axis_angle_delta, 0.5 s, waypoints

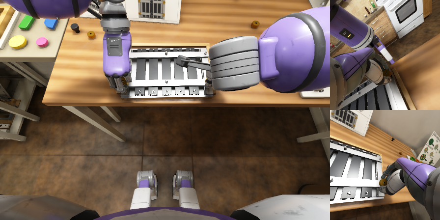R 381 -137 49, 0 0 -100, 90 -44 0, 23, tips 15 28 124, 24 65 125, 6 67 125, -10 43 56. L 375 127 49, -1 0 -100, 100 -1 -1, 25, tips 16 -25 125, 24 -64 125, 6 -65 125, -11 -43 56. Base. Head 0 69. Camera 133 0 434, 36 0 -93, 0 -100 0

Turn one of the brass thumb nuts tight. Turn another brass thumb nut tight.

right position: -0.1 -0.1 0.1; rotation: 0.00 0.00 1.00 53.1; gripper: 3.8; thumb: 0.0 -0.7 0.0; index: 0.0 0.8 0.0; middle: 0.0 0.7 0.0; ring: 0.0 -0.3 0.9
left position: 0.1 0.0 0.0; rotation: 0.01 -0.01 1.00 53.2; gripper: 3.9; thumb: -0.1 0.6 -0.1; index: 0.0 -0.8 0.0; middle: 0.0 -0.9 0.0; ring: 0.1 0.2 0.8
base: 0.0 0.0 0.0
